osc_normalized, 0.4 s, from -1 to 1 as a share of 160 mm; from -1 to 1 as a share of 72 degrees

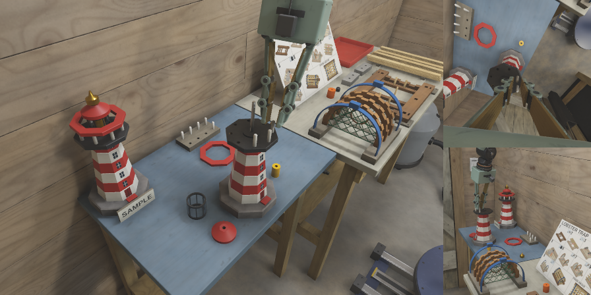R 683 548 271, -7 25 -97, -96 -27 0, 22. Camera 375 1061 664, 52 -57 -64, -74 -67 0

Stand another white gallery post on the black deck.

[0.281, -0.314, -0.024, -0.074, -0.030, 0.160, 0.75]
